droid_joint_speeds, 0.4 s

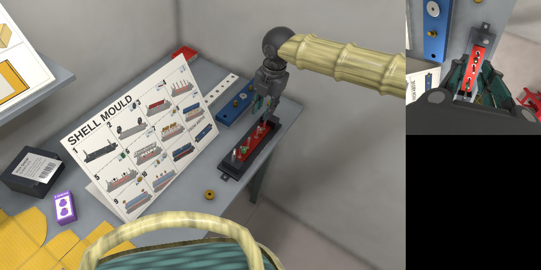R joints 130 28 58 97 -56 -77 -98, 740 -62 128, 0 1 -100, -44 -90 -1, 30. Torso joints 405. Camera 82 -4 778, 62 13 -78, 20 -98 0

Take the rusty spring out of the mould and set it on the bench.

[0.01, 0.04, -0.03, 0.09, -0.03, 0.05, 0.04, 0.73, 0.000]
